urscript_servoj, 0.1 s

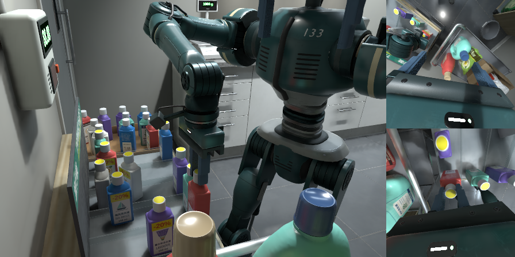R joints 103 4 -109 79 -74 75 87, 470 35 177, 0 0 -100, -28 -96 0, 26. L joints 149 31 -125 82 -43 99 -141, 438 199 479, 0 0 -100, 0 100 0, 110. Torso joints 467. Base. Camera 834 410 529, -61 -67 -42, -74 67 1
servoj([1.7905, 0.0697, -1.9047, 1.3770, -1.2892, 1.3138, 1.5194]) # right
rq_move(195) # right
servoj([2.5988, 0.5402, -2.1851, 1.4367, -0.7553, 1.7304, -2.4546]) # left
rq_move(0) # left
set_torso([0.467])
set_base([0.000, 0.000, 0.0000])

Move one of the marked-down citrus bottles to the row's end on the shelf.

servoj([1.7417, 0.0482, -1.9369, 1.3955, -1.3329, 1.2560, 1.5642]) # right
rq_move(216) # right
servoj([2.5990, 0.5399, -2.1848, 1.4375, -0.7547, 1.7300, -2.4536]) # left
set_base([0.000, 0.000, 0.0001])
